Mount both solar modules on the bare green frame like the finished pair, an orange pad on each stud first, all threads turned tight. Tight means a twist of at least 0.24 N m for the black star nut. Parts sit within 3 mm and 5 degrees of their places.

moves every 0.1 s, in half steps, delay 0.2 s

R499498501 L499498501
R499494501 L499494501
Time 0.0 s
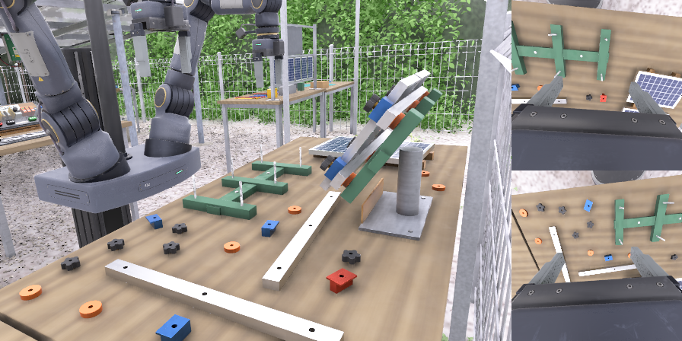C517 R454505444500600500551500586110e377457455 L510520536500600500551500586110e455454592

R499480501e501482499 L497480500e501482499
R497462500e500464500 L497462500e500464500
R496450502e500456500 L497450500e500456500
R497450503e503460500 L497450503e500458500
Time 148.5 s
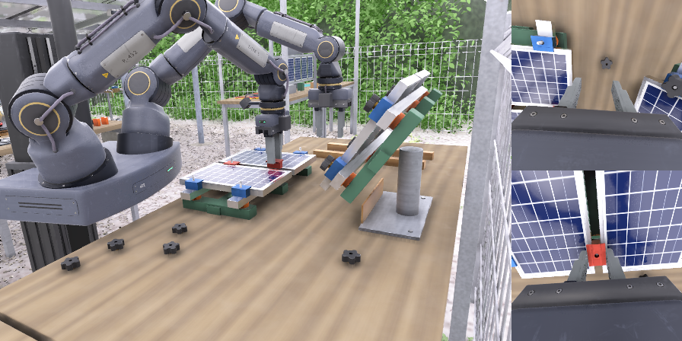C517 R509568493500600500550500586029e463472441 L549556507500600500587500450049e485466541

hold
hold
R497504497
R497510497
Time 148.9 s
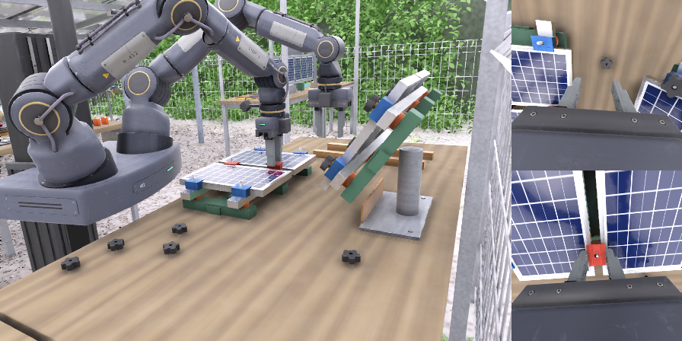C517 R509569493500600500550500586029e463472441 L549556507500600500587500450049e485466541

R497512497
R497510497500500500511
hold
hold
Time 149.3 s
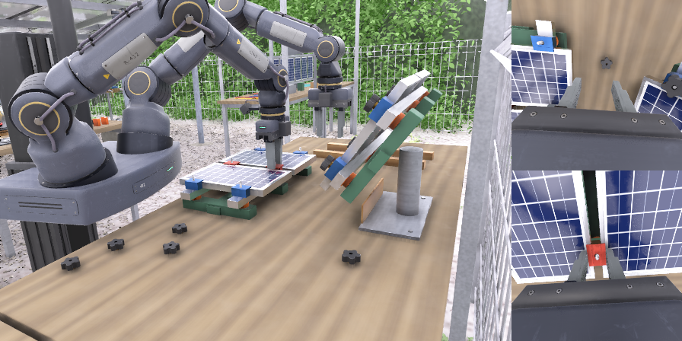C517 R509572493500600500550500586029e464473441 L549556507500600500587500450049e485466541

hold
R499498499
hold
R497496500500500500508 L497498500500498500500
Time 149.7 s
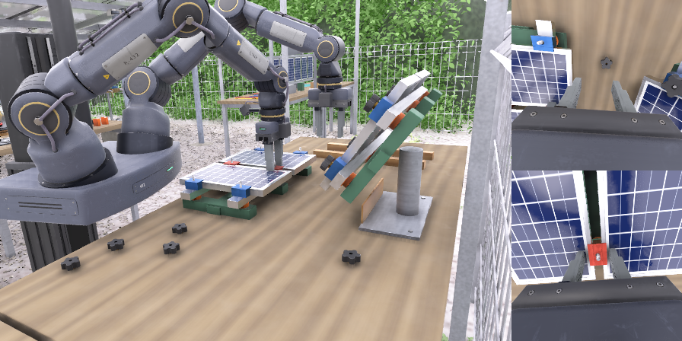C517 R509572492500600500550500586040e464474441 L549556507500600500587500450049e485466541

R499478499 L499504499500488500500
R498456496500496500500 L503510497500474500500
R499426483501490499500 L504518496501454499500
R501410466500482497500 L505526494501438499500
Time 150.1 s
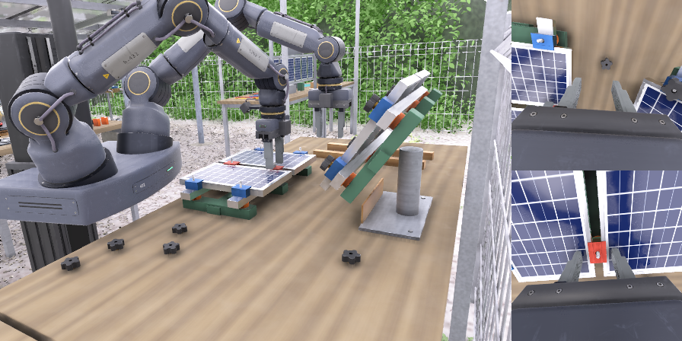C517 R509569492500600500550500587048e464473441 L549557507500600499590500456049e485466541

R505410437498468496500 L505532491500428500500
R510422415497454494500 L508534494500422500500
R512444395497442492500 L510534492499420499500
R511466383499436489500 L508534494499420499500
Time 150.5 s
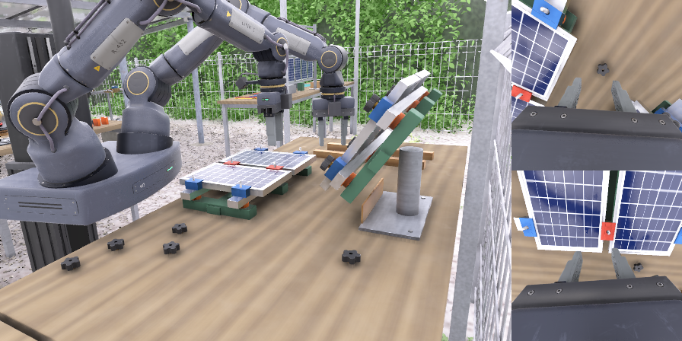C517 R511551482503600500533500595048e458464434 L551563506500600500600500502049e487468536

R511480380499432489500e464496403 L508534494500420500500
R512486382499432489500e465504404 L508532494500422500500
R512488385501432490500 L507530495500430500500
R512488385504432490500 L504528496500440500500
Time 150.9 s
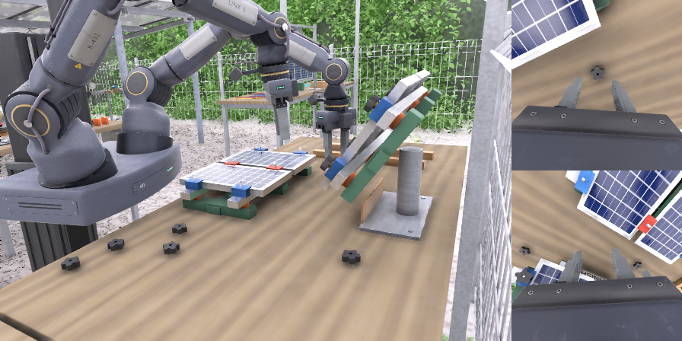C517 R514544457511599502484500599048e449460414 L554571504500600500580500560049e489473531

R511490383505432491500 L504530498500454500500
R511488383505432491500 L503528497500470500500
R513490387507434493500 L501518499500486500500
R520494389507438493500e493556439 L499506501
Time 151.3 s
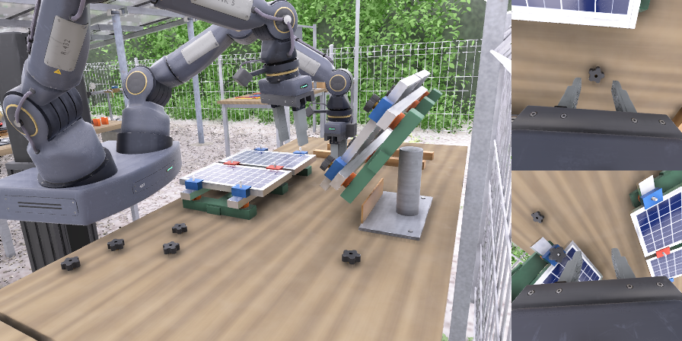C517 R517542432514598512438499578048e441462395 L555578504500600500550500587049e492477526

R539506397505450494500
R560520406504466496500
R573542428501482499500
R575564447
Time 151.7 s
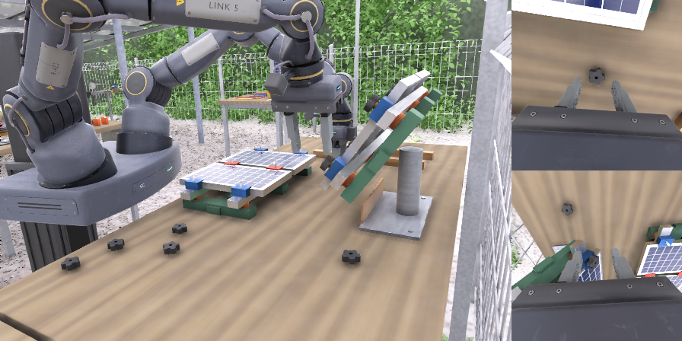C517 R525542408512597523412500547048e439473382 L555579503500600500546500589049e492478525

R552588472
R524606489
R507610498
R501596501e511556494
